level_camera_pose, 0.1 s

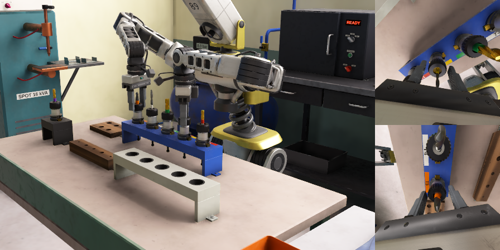R -187 410 1670, 0 100 0, -55 0 -84, 54. L -10 410 1474, 0 100 0, 10 0 100, 54. Base. Camera 561, 0 28 96, 100 0 0
R453603667500600500445500416054 L498602619500600500510500600054 B500500500

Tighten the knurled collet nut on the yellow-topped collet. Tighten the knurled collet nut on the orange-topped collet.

R453603667500600500480500402054 L498602619500600500473500596054
